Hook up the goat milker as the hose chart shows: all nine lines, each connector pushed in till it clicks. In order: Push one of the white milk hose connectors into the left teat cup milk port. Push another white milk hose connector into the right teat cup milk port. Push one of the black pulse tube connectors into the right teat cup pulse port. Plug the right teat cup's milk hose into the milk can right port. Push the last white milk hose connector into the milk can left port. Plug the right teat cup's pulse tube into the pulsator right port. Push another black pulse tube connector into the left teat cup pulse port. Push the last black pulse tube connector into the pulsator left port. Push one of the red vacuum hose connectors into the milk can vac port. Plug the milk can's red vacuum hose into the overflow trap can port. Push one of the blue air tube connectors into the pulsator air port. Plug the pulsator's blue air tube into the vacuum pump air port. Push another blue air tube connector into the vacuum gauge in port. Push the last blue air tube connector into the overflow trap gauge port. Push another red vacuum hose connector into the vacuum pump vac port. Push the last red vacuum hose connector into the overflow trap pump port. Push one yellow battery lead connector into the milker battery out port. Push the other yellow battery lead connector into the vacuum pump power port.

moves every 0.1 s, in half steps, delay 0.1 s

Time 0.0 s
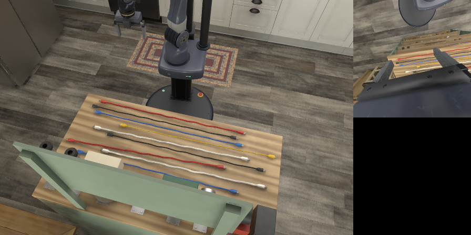C557 R442734517500600500599500485110e503686577

hold
R500494500
R500480500e500482500
R500468500e500464500
R498466500e500460500
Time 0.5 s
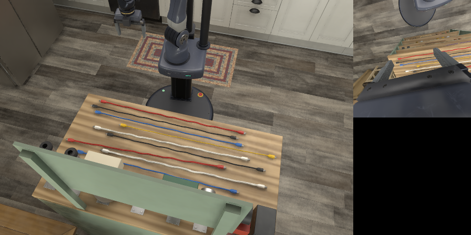C557 R443730517500600500599500485110e503682577

R498474500e500472500
Re500488500
hold
hold
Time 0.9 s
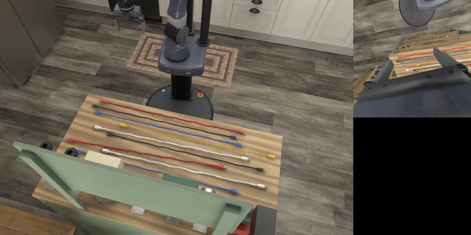C557 R442727517500600500599500485110e503678577

hold
hold
B504498498
B515493493
B529486486
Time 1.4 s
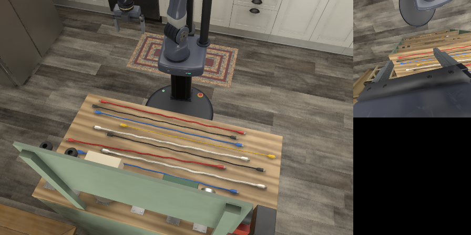C557 R441726516499600499599500484110e501678574

B541481480
B548478477
B548477477
B544478478
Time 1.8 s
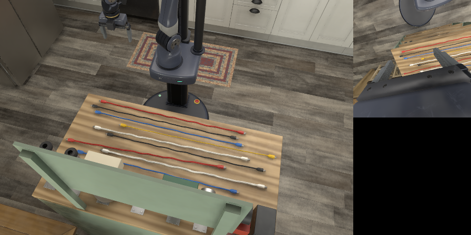C557 R423727501500600500597500477110e488678556

B535483483
B522490489
B510496495
hold
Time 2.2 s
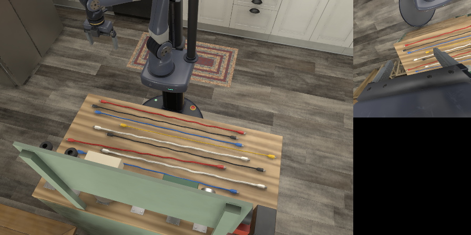C557 R413727494500600500596500474110e480678547

R504498504
hold
hold
hold
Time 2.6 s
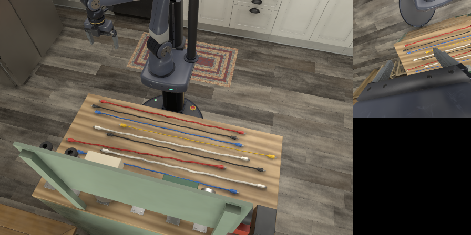C557 R414727495500600500597500474110e480678547

hold
R498516482502508502460
R493534460502516506460
R491552436504528510460
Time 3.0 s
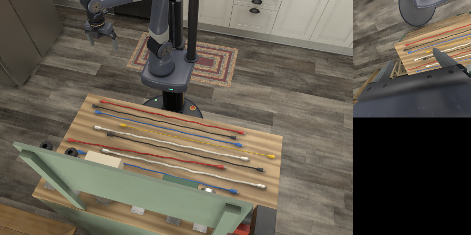C557 R413730490498600501595502468098e478678546

R490566420504538512460
R488572410502542512460
R488572412500542512460
R488574412496542514460
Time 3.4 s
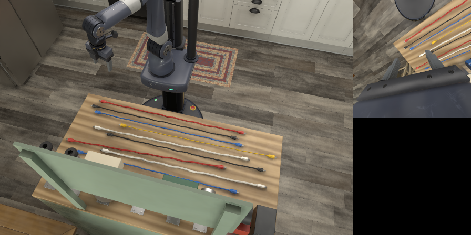C557 R411746472490599506580512441062e469678535

R488574412492542516461
R488574412488542518500
R488572412486542520500
R488572410486542522500
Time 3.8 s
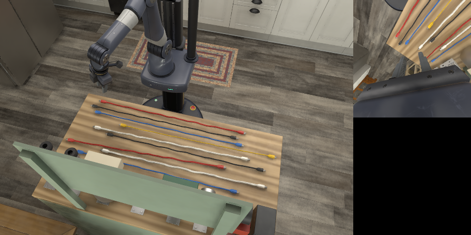C557 R409762452478597504555516418026e462681521

R488572412486540522500
R488574410484542522500
R488572412484542522500
R488570414486540520500
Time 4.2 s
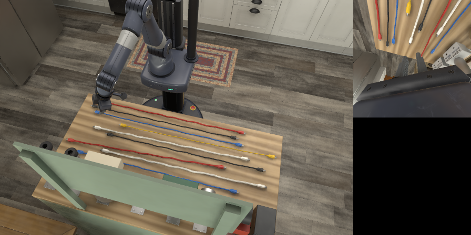C557 R407779433464593504524514404023e457688502

R488572410486540520500
R488570412486540522500
R488568416486540522500
R488560426488534518500
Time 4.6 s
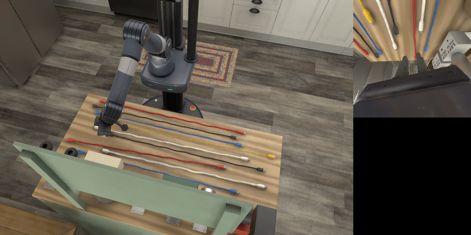C557 R405795413452587509492506400023e455704480

R491552438490528514500
R493534458492516510500
R495520476496506504500
R498508488498502502500
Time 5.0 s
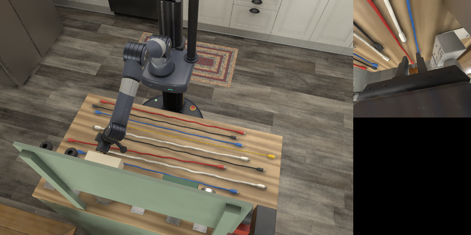C557 R404804403447584512478501402023e454716469

hold
hold
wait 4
R498498504
hold
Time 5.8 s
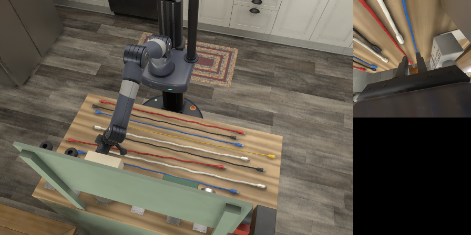C557 R404804402447584512478500402023e454717469

hold
hold
R502508506
R504520512
R508534518500502500500
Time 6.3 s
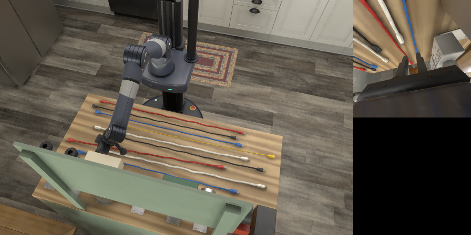C557 R404806403447584512478500402023e454717469

R510544520
R508550520500502502500
R506550516
R504542510
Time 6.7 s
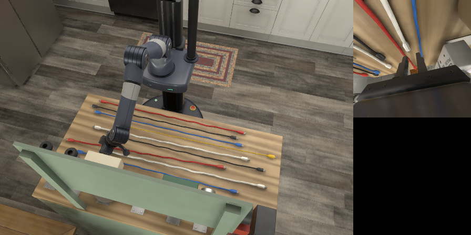C557 R406816407446583513477500403023e454719467

R500526506
R500514504
hold
hold
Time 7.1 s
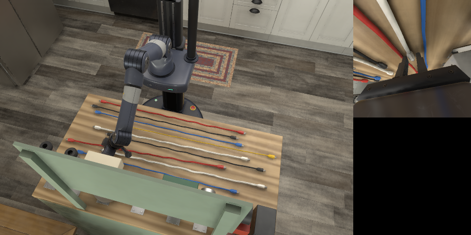C557 R406821408446583513476500403023e454721466

hold
R500500502
R500502502
R500504502
R498504502
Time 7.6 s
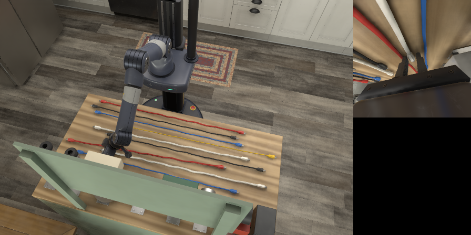C557 R406822408446583513476500403023e454721466

R498504502
R500504502
R500504502
R500498502
hold
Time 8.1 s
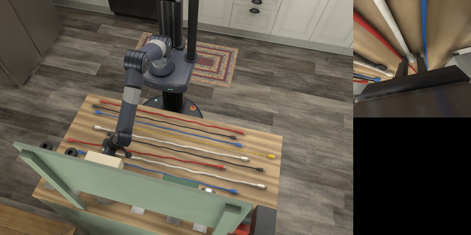C557 R406822408446583513476500403023e454722466

hold
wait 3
R500498502500500500477
hold
hold
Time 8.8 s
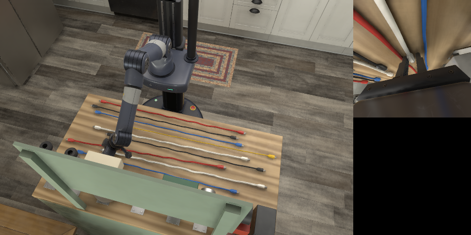C557 R406822408446583513476500403016e454721466

hold
hold
hold
R498476502
R496452504500498500500
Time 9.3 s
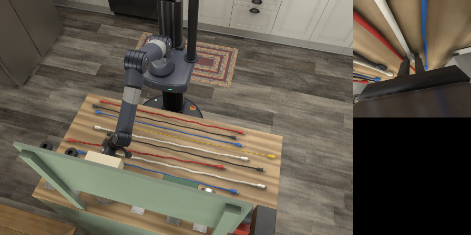C557 R406822408446583513477500403016e454721466

R496446504500482500500
R494452506500464500500
R492458508500454500500
R490462508500452498500
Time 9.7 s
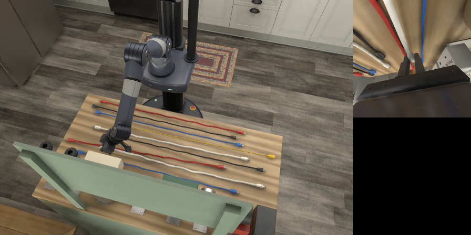C557 R405811408445583503495500400016e455710474

R486466510500452498500
R482468512500452500500
R482472516500454500500
R480474518500454498500
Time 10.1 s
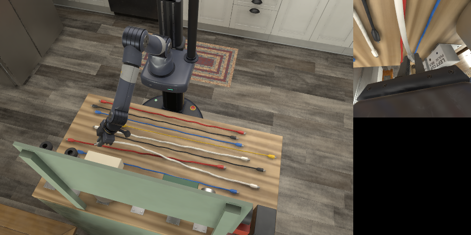C557 R402804410447583483531500405016e453700485

R476478521500452498500
R474484521500452498500
R474488521500452498500
R474490523500452500500
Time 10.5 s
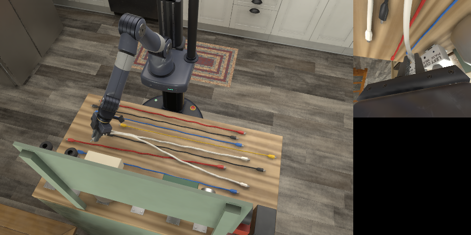C557 R397800414458584466563500422016e449695494

R476494523500454500500
R478496520500456500500
R478496518500458500500
R478498518500458500500
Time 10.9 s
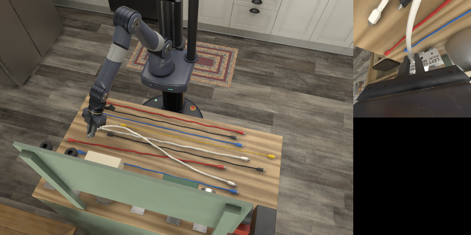C557 R391798419471584453585500447016e443693500

R478498518500458500500
R482498516500464500500
R488498510500476500500
R494498506
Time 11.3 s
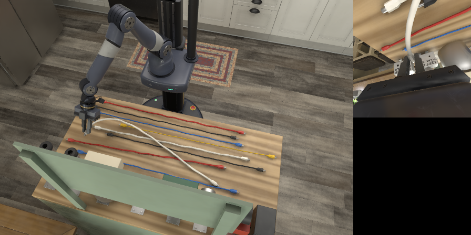C557 R386798422485583447596499471016e438694502

hold
R500498502500498502500
hold
hold
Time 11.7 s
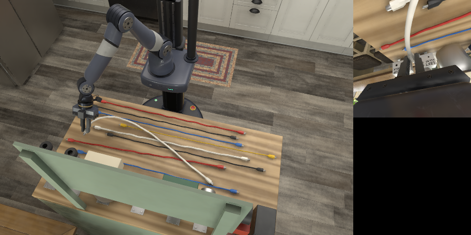C557 R386798423486583447597500474016e438694502

hold
hold
B495500500
B486500500
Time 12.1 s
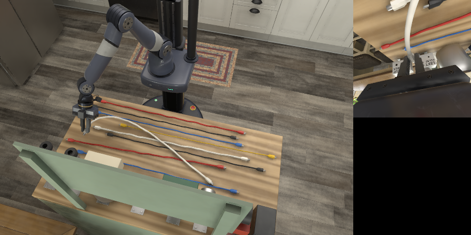C557 R385798423485583447597500474016e438694503

B482500500
B489500500
hold
hold
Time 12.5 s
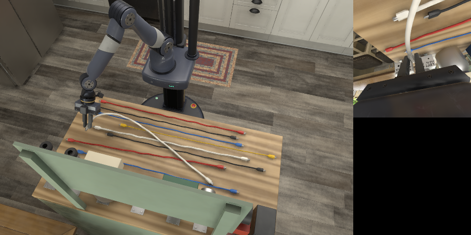C557 R387798429485583446596500474016e439694508

hold
hold
hold
hold
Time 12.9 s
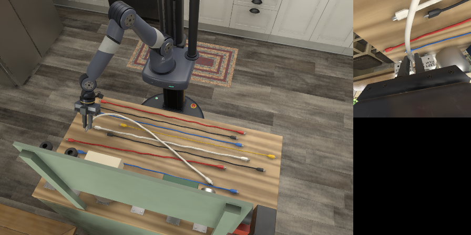C557 R387798428486583447597500474016e439694508

hold
R496498480
R489498456
R483500434
R478498418
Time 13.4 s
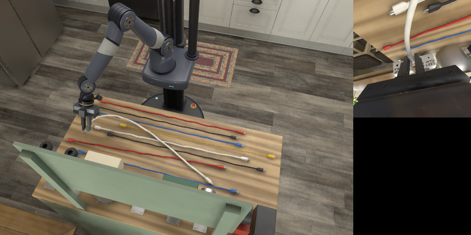C557 R385798421486583447597500474016e437699502

R480498420
R483498434500500500500
R487498454
R493498472
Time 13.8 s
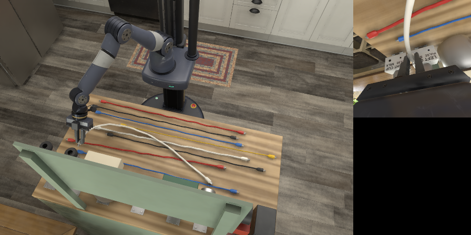C557 R381798405486584447597500474016e434707494

R498498488
R500498498
hold
R500498502
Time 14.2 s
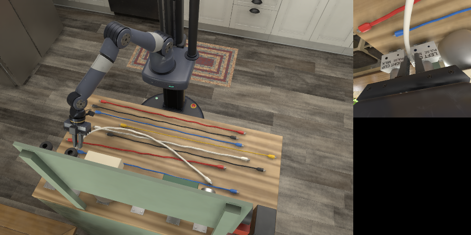C557 R380798402486583447597500474016e433708493

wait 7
R502498502
hold
hold
hold
hold
hold
hold
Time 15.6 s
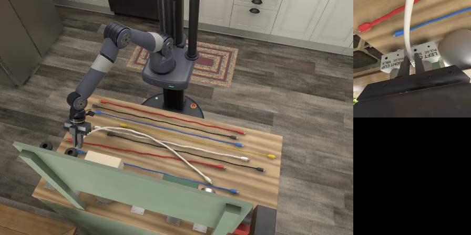C557 R380798402486584447597500474016e434708493

hold
hold
hold
hold
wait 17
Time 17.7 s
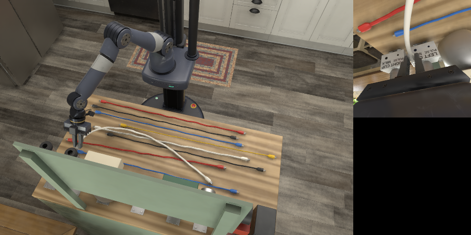C557 R380798402486584447597500474016e434708493

hold
hold
R504512502
R506528500
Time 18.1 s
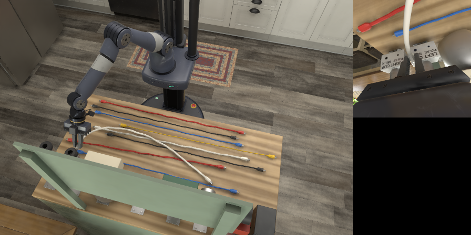C557 R381800402486584447597500474016e433708492

R508542496
R508546494
R508542492
R504532488
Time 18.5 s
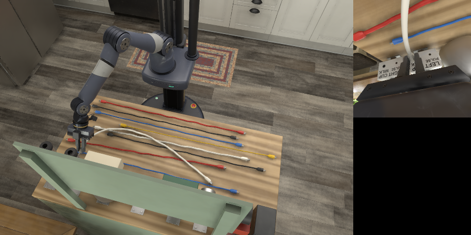C557 R382809400486584447597500474016e432713489

R500516488
R498506488
R498502488
R498500486
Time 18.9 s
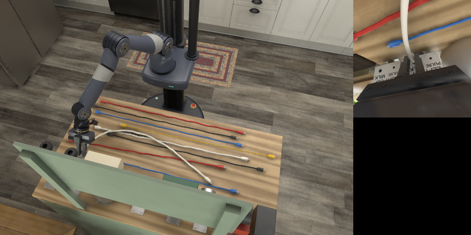C557 R382812397486584447597500474016e431716486

R496496486
R496496486
R496498486
R496498482
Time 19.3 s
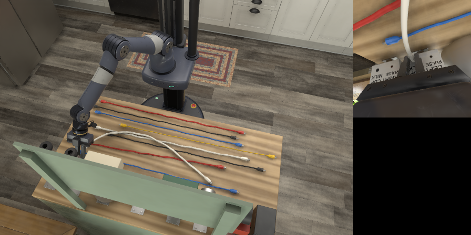C557 R381812394486584447597500474016e431719484

R496498480496500502500
R496498478494500502500
R496498478498500500500
R498498486504500500500
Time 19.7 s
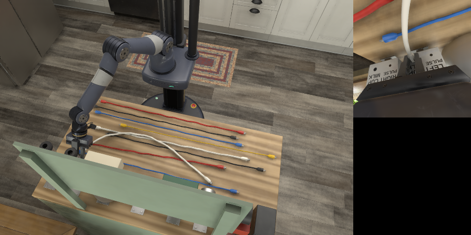C557 R380812392486584448596499474016e430721483

R498498490
R500498496494500502500
hold
hold
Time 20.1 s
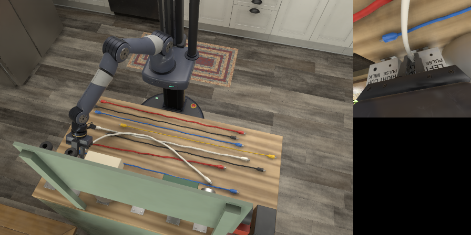C557 R380812392486584447596500473016e431720483

hold
R500498500500500500500
hold
hold
hold
R500498502
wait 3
R500498502500500500510
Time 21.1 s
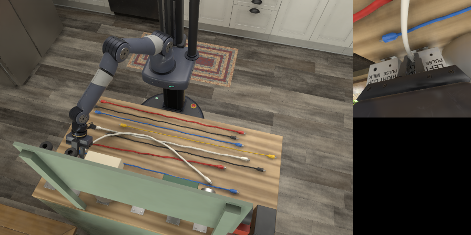C557 R380812392486584447596500473016e431720483

R500498502500500500508
hold
hold
R502494506
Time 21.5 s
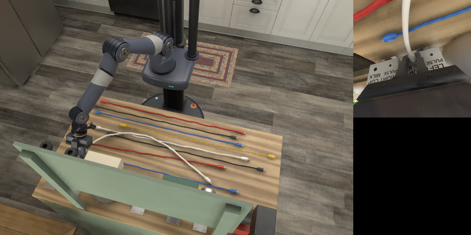C557 R380812392486584448596500473024e431720484

R508478518498498500500
R517464534498500500500
R531456551500510500500
R543462559500522500500
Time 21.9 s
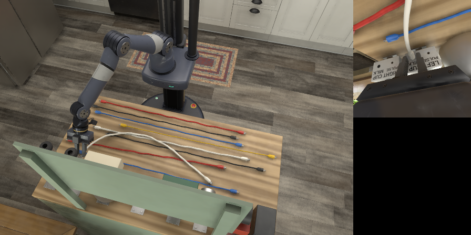C557 R384806399484584447596499471024e434711489

R541476551500534500500
R531490539502546500500
R525498533502550500500
R523498532502552502500
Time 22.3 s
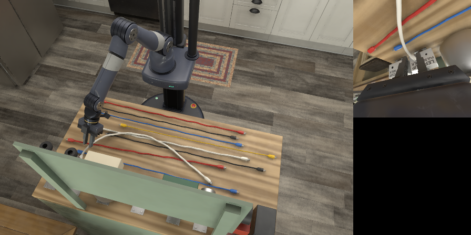C557 R391803408469584455582500443024e444702493

R523500534500552500500
R523500534500552500500
R523502534500552502500
R523504534500550502500
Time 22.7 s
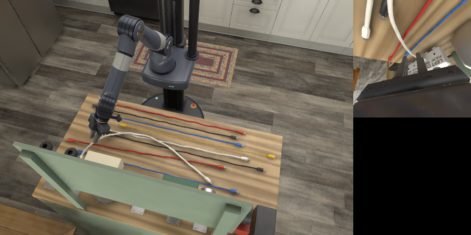C557 R397803415454584470555500416024e450700492

R523506534498552500500
R523508534498552500500
R523510534500550500500
R525510531500550500500
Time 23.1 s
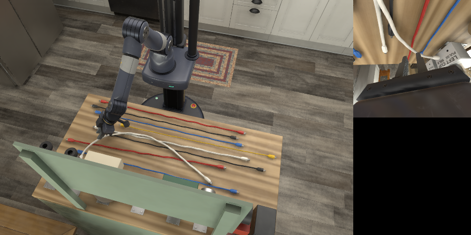C557 R402805422446584489519500402024e455701490

R523514532500550500500
R523516530500550500500
R519516528500542500500
R517514524500534498500
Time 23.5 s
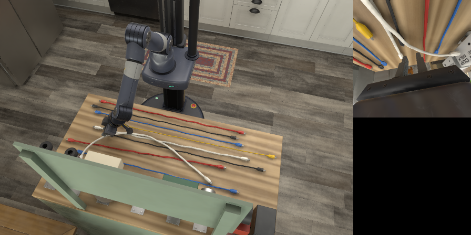C557 R407809428446583509483499402024e457704485

R514512522500522498500
R510508516500508500500
R506504512500502500500
hold
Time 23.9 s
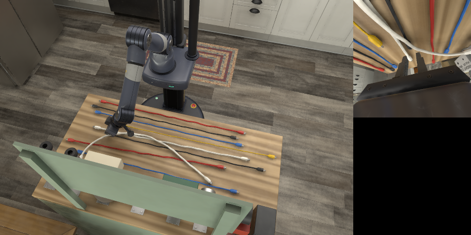C557 R409811431447584515473500404024e457705484

hold
R500498502
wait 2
R500502502
R500516500500498500500
R498530498
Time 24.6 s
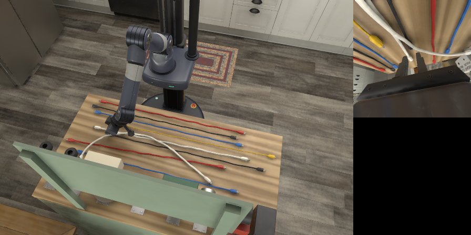C557 R409812431448584515473500404024e457706483

R498538498500496500500
R500540500
R500532502
R502528502
